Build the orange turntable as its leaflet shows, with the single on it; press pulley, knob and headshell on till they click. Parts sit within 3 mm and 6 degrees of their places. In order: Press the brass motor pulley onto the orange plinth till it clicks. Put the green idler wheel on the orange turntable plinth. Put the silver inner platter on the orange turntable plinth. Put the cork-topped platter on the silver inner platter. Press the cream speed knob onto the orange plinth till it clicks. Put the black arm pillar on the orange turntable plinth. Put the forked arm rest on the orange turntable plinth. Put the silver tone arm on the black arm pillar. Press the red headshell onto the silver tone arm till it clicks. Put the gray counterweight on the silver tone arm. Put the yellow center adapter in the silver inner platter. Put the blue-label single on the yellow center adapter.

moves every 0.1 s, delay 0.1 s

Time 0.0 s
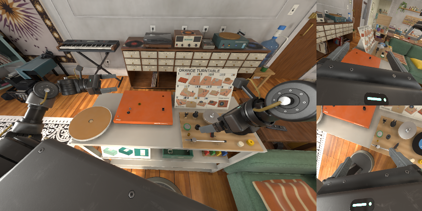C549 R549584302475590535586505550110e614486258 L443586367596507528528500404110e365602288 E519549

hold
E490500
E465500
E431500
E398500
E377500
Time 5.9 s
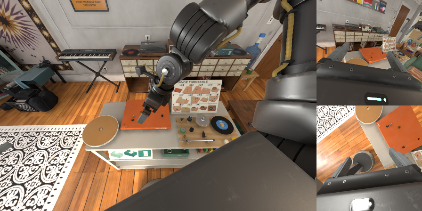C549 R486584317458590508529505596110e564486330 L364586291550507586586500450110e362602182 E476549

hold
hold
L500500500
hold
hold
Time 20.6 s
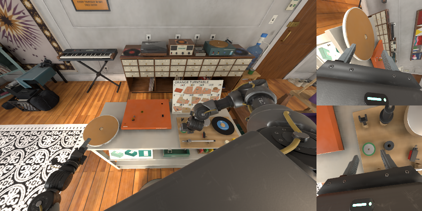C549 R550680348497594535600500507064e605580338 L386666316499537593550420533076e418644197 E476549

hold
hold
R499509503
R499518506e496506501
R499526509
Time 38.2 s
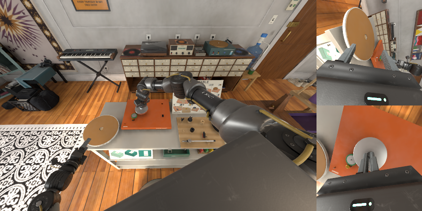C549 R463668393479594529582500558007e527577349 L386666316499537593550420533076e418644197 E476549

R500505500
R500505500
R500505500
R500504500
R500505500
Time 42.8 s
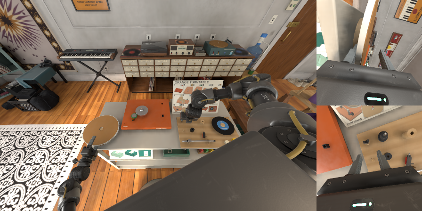C549 R553669362503594535600500491044e604574341 L387683330499513599500401513053e421645216 E476549

R560503493500512500500 L500499500500500500460
R559503490500511500500 L500498501500500500469
R559504486500511500500
R557504483500511500500 L500499500
R556504479500511500500
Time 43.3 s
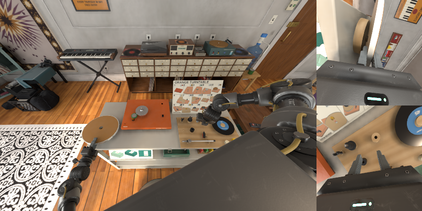C549 R582671357509594534596501472044e624569325 L387683330499513599500401513014e421645216 E476549

R555504475500510500500
R553504471500510500500
R550505468500510500500
R546506463500511500500
R542507458500511500500
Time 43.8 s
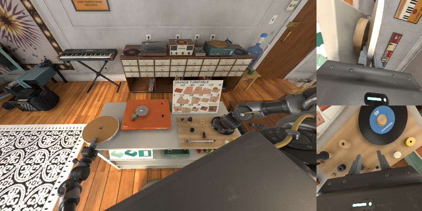C549 R608674344515594531589500455044e638561309 L387683330499513599500401513014e421645216 E476549

R534507453500511500500
R527508452500511500500
R518512465500508500500
R511515482500504500500
R506512495
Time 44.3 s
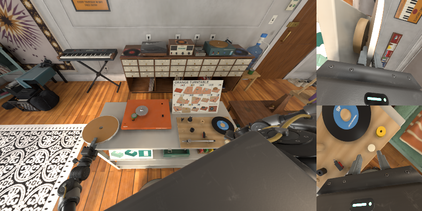C549 R622678325520594528581500441044e643556300 L387683331499513599500401513014e421645217 E476549

R502506499
hold
hold
hold
hold
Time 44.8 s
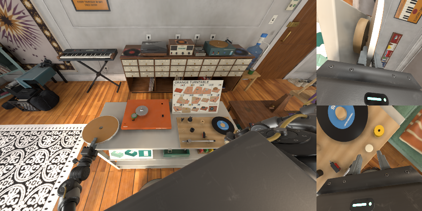C549 R623681324521594528580500440044e642558301 L387683330499513599500401513014e421645216 E476549

hold
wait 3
Le492499492
L499498500e484498487
Le478496485
Le478495487
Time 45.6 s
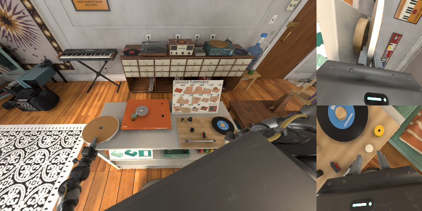C549 R623680324521594528580500441044e642558301 L387683331498513599500401513014e418645214 E476549

L500499499e477494488
Le477494490
Le477493492
L500493499503501500500
L500484499508501500500e493497497
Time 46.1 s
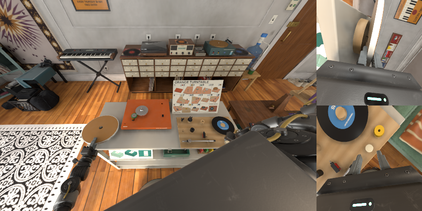C549 R623680324521594528580500441044e642558301 L387683330498513599500401513014e407642209 E476549

L501467500512500500500e498498494
R501500499 L502452501513500501500e500499490
L515450507510501501500e504501492
L530458515507502500500e511504501
L546470524506503500500e520507513
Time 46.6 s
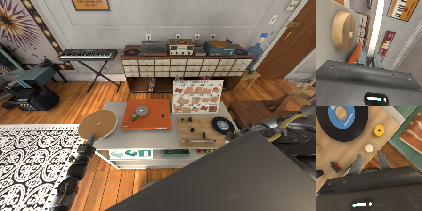C549 R623680324521594528580500440044e642558301 L390667332499504600500400504014e405641205 E476549

L553480528504504500500
L556488530504504500500
L556491529504503500500
L555493528504503500500
L556493528504503500500
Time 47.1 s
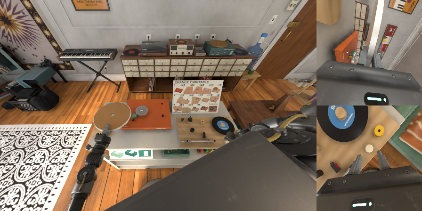C549 R623680324521594528580500441044e642558301 L415661346503503600500400503014e416644213 E476549

L556495528504504499500
L556496528504504499500
L556498528503504500500
L555499528504503500500
L554501527504503500500
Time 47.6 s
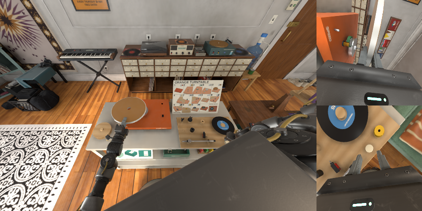C549 R623681324521594528580500440044e642558301 L445661362509503600500400503014e434644231 E476549

L552504525504503499500
L538509517503503500500
L521513508e505493519
L505512501e496496511
hold
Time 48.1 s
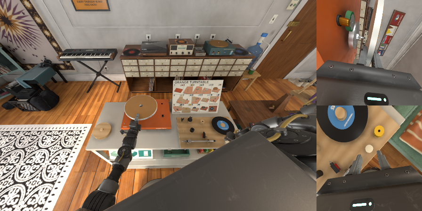C549 R623681324520594528580500441044e642558301 L460666369512502599501400502014e441641241 E476549

L498498499503500499500
hold
hold
hold
hold
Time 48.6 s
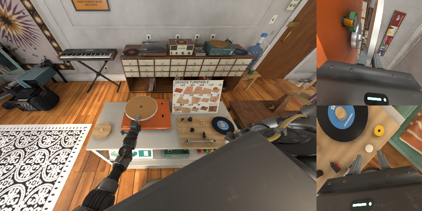C549 R623681324521594528580500440044e642558301 L460667370512502599500400502014e440640243 E476549

L499496498
hold
hold
hold
L500496499
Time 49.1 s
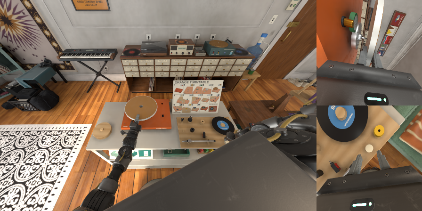C549 R623681324521594528580500441044e642558301 L460667370512502599500400502014e440640242 E476549

Le493499503
L500496499e486498506
Le483497508
Le484496509
Le485495509
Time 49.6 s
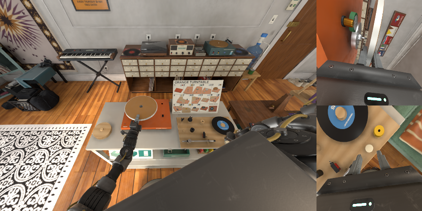C549 R623680324521594528580500441044e642558301 L461667370512502599500400502014e436640244 E476549

L500500499
L500507500
L500512500
L500513499
L501511499
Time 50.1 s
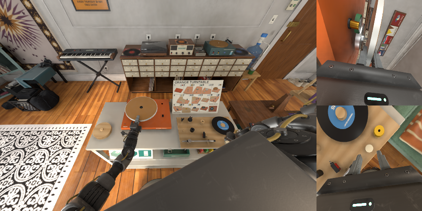C549 R623680324521594528580500441044e642558301 L460671370513502599500400502014e434638248 E476549

L500509498
L500506499
L500504499
L500503499
L500499499
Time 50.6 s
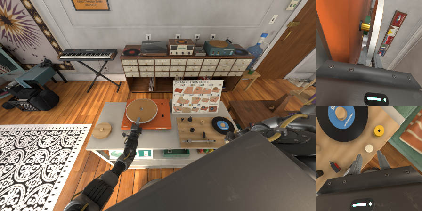C549 R623680324521594528580500441044e642558301 L461676370513502599500400502014e437637250 E476549

hold
hold
L500497499501500500510
L500496499501500500508
hold
hold
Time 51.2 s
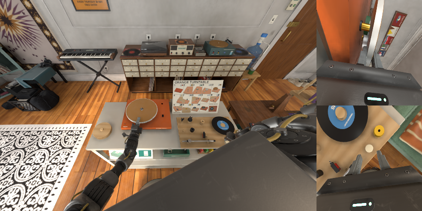C549 R623681324521594528580500441044e642558301 L461676370512502599500400502021e438637250 E476549

hold
hold
hold
hold
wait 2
L500501500
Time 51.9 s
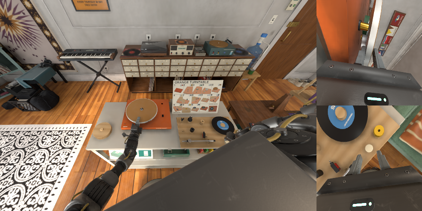C549 R623681324521594528580500441044e642558301 L461675370512500599500400500022e438637251 E476549

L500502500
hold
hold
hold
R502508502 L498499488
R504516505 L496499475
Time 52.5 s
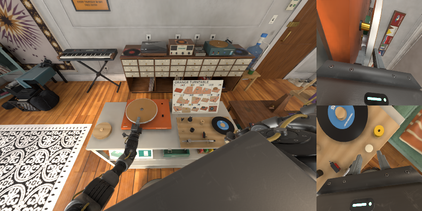C549 R623681324521594528580500441044e642558301 L461676370512500599500400500022e438637251 E476549

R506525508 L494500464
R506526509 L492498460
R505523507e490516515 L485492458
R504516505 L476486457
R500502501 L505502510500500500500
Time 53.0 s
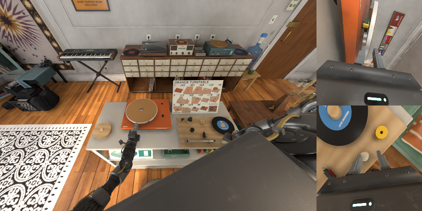C549 R625689327520594528580500441044e639564306 L457675354512501599500400501022e428643233 E476549

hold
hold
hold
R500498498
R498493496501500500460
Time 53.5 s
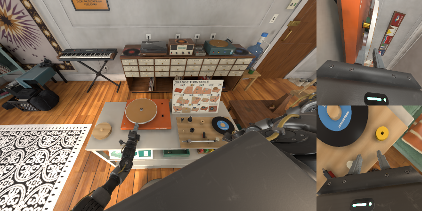C549 R625690327520594528580500441044e638565305 L458676356512501599501400501022e429642235 E476549

R494484495500500500460
R487479497
R471482505500501500511
R461489510
R461494512
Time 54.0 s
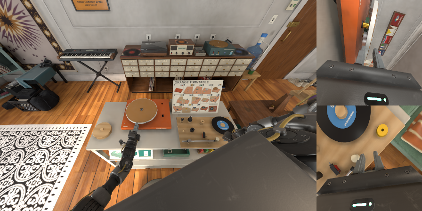C549 R620683326521594528580500440032e640561304 L458675356512501599500400501022e430642236 E476549

R473497509
R486499505
R495500501
hold
R499500500500501500500
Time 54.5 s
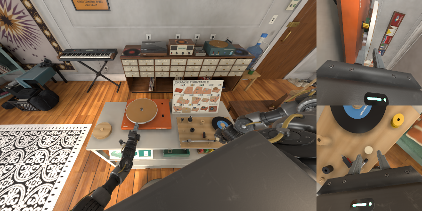C549 R608682330521594528580500440044e637565309 L458675356512501599500400501022e430642236 E476549

L499500500
hold
L499500500
R502506501 L495497491
R502513503 L488492479501500500500
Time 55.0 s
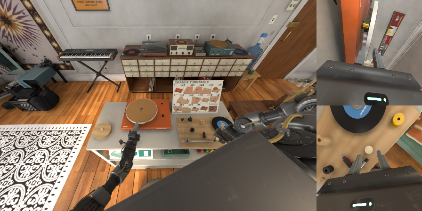C549 R608682330521594528579500439044e637565309 L458675356512501599500400501022e430642236 E476549

R503519505 L477487468
R504522507 L466481465500499499500
R504521506 L455477470497497499500
R503516505 L449475480495494500500
R502509502 L445474490493493500500
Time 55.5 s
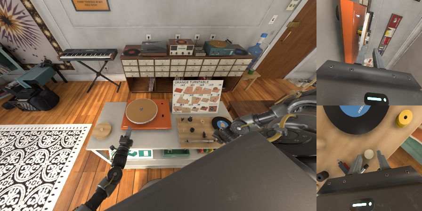C549 R610691333521594528579500439044e634571312 L446668343510502599500400503022e416644220 E476549

R501503502500500500460 L445474495493492500500
R500500500499499500460 L442474497492492500500
R500499500500500500460 L443475498492492500500
R500500500500500500472 L441474498492492500500
L445476497492492500500
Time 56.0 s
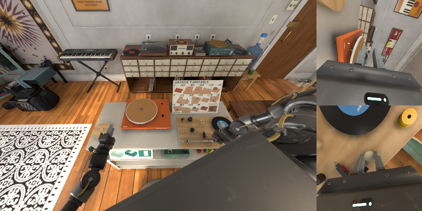C549 R610693334521594527580500439027e633573313 L418656340497516599499401516022e398638212 E476549

L451479497493493500500
L464484498495494500500
L478490499
L492495500
hold
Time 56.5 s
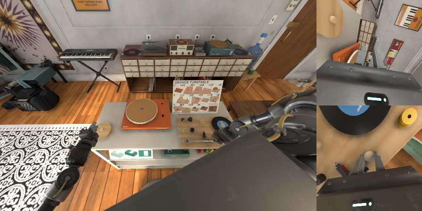C549 R611693334521594527580500439027e633573313 L398647339487525596496403525022e386632211 E476549

L500500500
hold
R500495500
R500483500
R497471503500499500500
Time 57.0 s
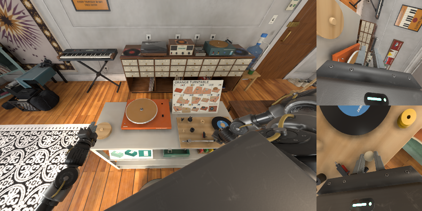C549 R611692334521594527580500439027e633572313 L397646339487525596496403525022e386632211 E476549

R491464511500497500500
R481465522500494500500
R469474531500491500500
R458483536500489500500
R450489533500488499500e475513532
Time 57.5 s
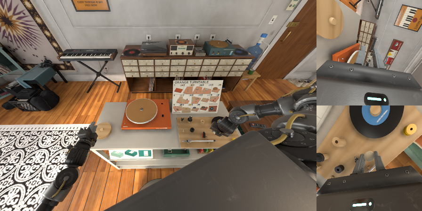C549 R602677343518594530585501447027e636565312 L397646339487525596496403525022e386632211 E476549

R446490528500488499500
R443491522500489499500
R441492517500489500500
R440494512500489500500
R439494509500489500500
